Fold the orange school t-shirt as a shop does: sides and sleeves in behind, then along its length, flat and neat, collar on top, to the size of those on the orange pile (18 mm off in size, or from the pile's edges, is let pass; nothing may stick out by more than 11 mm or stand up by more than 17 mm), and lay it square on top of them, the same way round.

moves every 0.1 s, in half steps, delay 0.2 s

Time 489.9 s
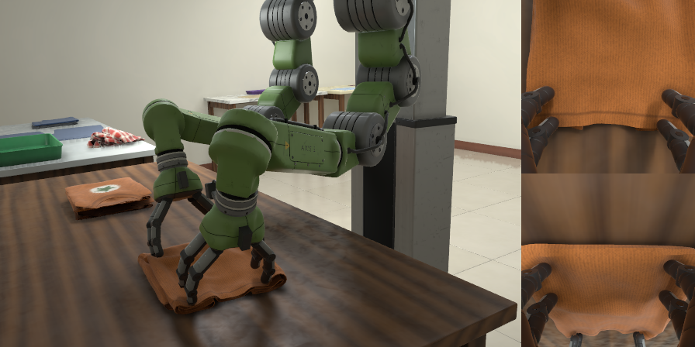C514 R460586468519592466588500547115t519434646i518565646m482565647r482434647e497541549 L481586426482593532588501547110t518563646i518437646m482437646r482563646e540538466

Rt500501500 L513498482495500496500
L511496483494500497500
Ri500501501 L510494481494500497500
L510492481493500495500
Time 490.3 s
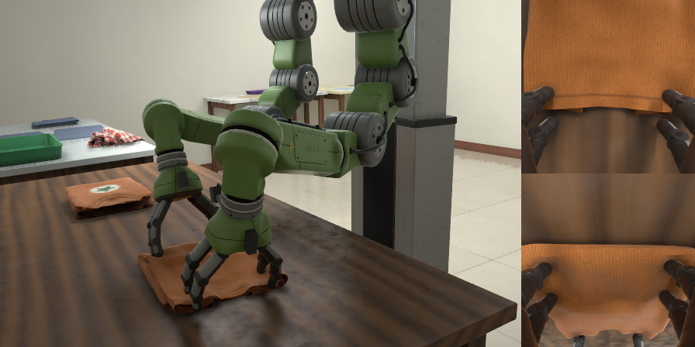C514 R460586468519592466588500547115t519435647i518565646m482565647r482434647e497541549 L484586422484594530588500547110t518563646i518437646m482437646r482563646e540537465

L509488484491500496500
L507482487491500496500
L504478491490500494500
Ri500500499 L502472495490500494500
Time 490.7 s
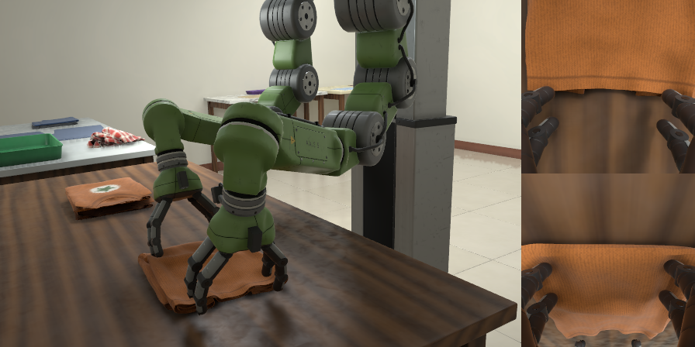C514 R460586468519592466588500547115t519435647i518566647m482565647r482434647e497541549 L486584417487596525588500547110t518563646i518437646m482437646r482563646e539537463

L499466498488500495500
L497462504488500495500
L495460507490500494500
L493458508490500494500
